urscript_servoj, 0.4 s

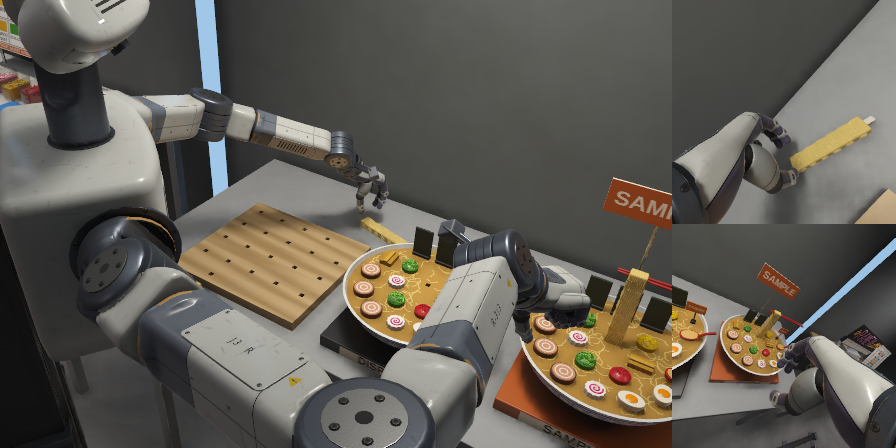R joints 123 72 -124 114 62 -46 51, 581 -329 311, 21 2 -98, 97 9 21, 35, tips 15 22 125, 24 71 125, 7 71 125, -10 40 66, -22 39 60. L joints 66 43 -86 56 53 -40 48, 712 406 42, 1 0 -100, -96 -29 -1, 38, tips 14 -20 124, 24 -73 125, 6 -73 125, -10 -40 66, -21 -39 59. Torso joints 778. Base. Camera 44 -757 888, 36 74 -56, 91 -42 3
servoj([2.1440, 1.2496, -2.1646, 1.9935, 1.0803, -0.7994, 0.8824]) # right
rq_move(163) # right
set_thumb([0.015, 0.022, 0.125]) # right
set_index([0.024, 0.071, 0.125]) # right
set_middle([0.007, 0.071, 0.125]) # right
set_ring([-0.010, 0.040, 0.066]) # right
set_little([-0.022, 0.039, 0.060]) # right
servoj([1.1534, 0.7544, -1.5090, 0.9838, 0.9284, -0.6922, 0.8444]) # left
rq_move(154) # left
set_thumb([0.014, -0.020, 0.124]) # left
set_index([0.024, -0.073, 0.125]) # left
set_middle([0.006, -0.073, 0.125]) # left
set_ring([-0.010, -0.040, 0.066]) # left
set_little([-0.021, -0.039, 0.059]) # left
set_torso([0.778])
set_base([0.000, 0.000, 0.0000])

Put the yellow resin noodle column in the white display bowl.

servoj([2.1435, 1.2488, -2.1648, 1.9921, 1.0810, -0.7984, 0.8818]) # right
rq_move(162) # right
set_thumb([0.015, 0.021, 0.125]) # right
set_ring([-0.010, 0.040, 0.065]) # right
set_little([-0.021, 0.039, 0.059]) # right
servoj([1.1341, 0.7357, -1.5083, 0.9498, 0.9177, -0.6640, 0.8439]) # left
set_middle([0.006, -0.074, 0.125]) # left
set_ring([-0.010, -0.040, 0.065]) # left
set_base([0.000, 0.000, 0.0003])
